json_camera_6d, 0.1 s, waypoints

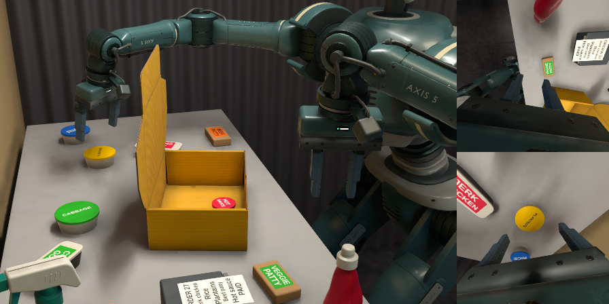R -312 -57 1319, -18 86 49, -50 34 -79, 101. L 154 52 812, -1 89 46, -100 -3 4, 40. Base. Camera 577, 0 -92 -40
{"right": {"position": [-0.312, -0.057, 1.319], "rotation": [0.844, 0.390, -0.369, -0.504, 0.342, -0.793], "gripper": 0.101}, "left": {"position": [0.154, 0.052, 0.812], "rotation": [-0.044, 0.459, -0.888, -0.999, -0.026, 0.036], "gripper": 0.040}, "base": [0.000, 0.000, 0.000]}

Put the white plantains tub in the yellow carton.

{"right": {"position": [-0.312, -0.056, 1.320], "rotation": [0.846, 0.386, -0.367, -0.501, 0.341, -0.795], "gripper": 0.101}, "left": {"position": [0.153, 0.052, 0.812], "rotation": [-0.044, 0.459, -0.887, -0.999, -0.025, 0.036], "gripper": 0.040}, "base": [0.000, 0.000, 0.000]}
